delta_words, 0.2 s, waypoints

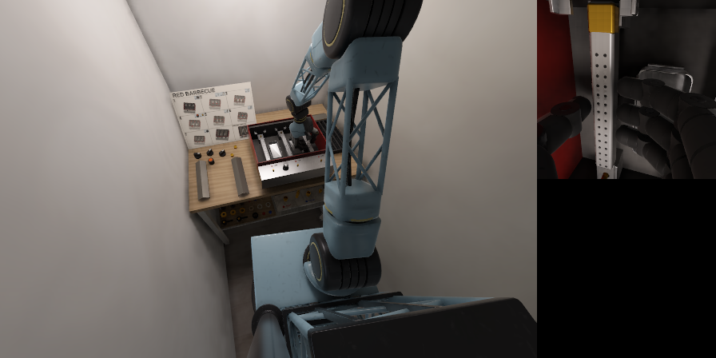R 191 727 695, 24 97 5, -94 24 -23, 28, tips 0 -53 176, 30 -1 169, 0 -1 169, -30 -1 169. Base. Camera 795, 0 84 54, 100 0 0

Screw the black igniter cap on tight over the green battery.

R right 0 close 4t500504500i500499499m500500500r500499500 B500500500
